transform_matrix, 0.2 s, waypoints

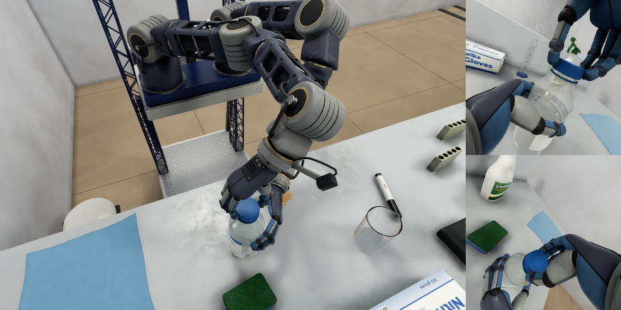R 835 -77 173, 0 -1 -100, 1 -100 1, 40, tips 13 13 105, 17 66 106, 3 65 106, -10 57 102. L 833 -81 85, 15 -95 -26, -99 -15 1, 67, tips 13 0 104, 17 -80 105, 3 -80 105, -11 -80 102. Camera 1072 -185 619, -63 22 -75, 36 93 -3
right matrix: 1.000 0.008 0.000 0.835 0.008 -1.000 -0.007 -0.077 0.000 0.007 -1.000 0.173; gripper: 0.040; thumb: 0.013 0.013 0.105; index: 0.017 0.066 0.106; middle: 0.003 0.065 0.106; ring: -0.010 0.057 0.102
left matrix: 0.049 -0.988 0.147 0.833 -0.260 -0.155 -0.953 -0.081 0.964 0.009 -0.264 0.085; gripper: 0.067; thumb: 0.013 0.000 0.104; index: 0.017 -0.080 0.105; middle: 0.003 -0.080 0.105; ring: -0.011 -0.080 0.102

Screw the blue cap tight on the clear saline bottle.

right matrix: 0.870 0.494 -0.003 0.834 0.494 -0.870 -0.003 -0.077 -0.004 0.002 -1.000 0.174; gripper: 0.060; thumb: 0.013 0.004 0.105; index: 0.017 0.075 0.106; middle: 0.004 0.077 0.106; ring: -0.010 0.074 0.102
left matrix: 0.041 -0.989 0.143 0.832 -0.257 -0.149 -0.955 -0.081 0.965 0.003 -0.261 0.085; gripper: 0.052; thumb: 0.010 -0.037 0.099; index: 0.017 -0.055 0.104; middle: 0.003 -0.068 0.105; ring: -0.010 -0.073 0.102
